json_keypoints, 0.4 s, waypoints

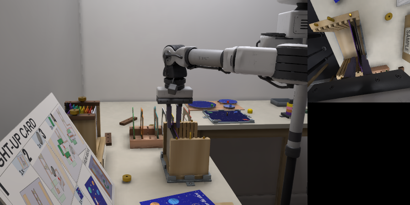R 575 154 147, 0 0 -100, 96 28 0, 18. Base. Camera 455 1110 454, 19 -95 -24, -98 -19 1
{"arm": {"points": [575.5, 153.7, 267.0, 557.4, 148.4, 147.0, 593.5, 159.0, 147.0]}, "base": [0.0, 0.0, 0.000]}

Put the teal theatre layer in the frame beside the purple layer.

{"arm": {"points": [575.3, 154.0, 278.7, 557.4, 148.4, 158.7, 593.4, 159.1, 158.7]}, "base": [-0.1, 0.0, 0.000]}
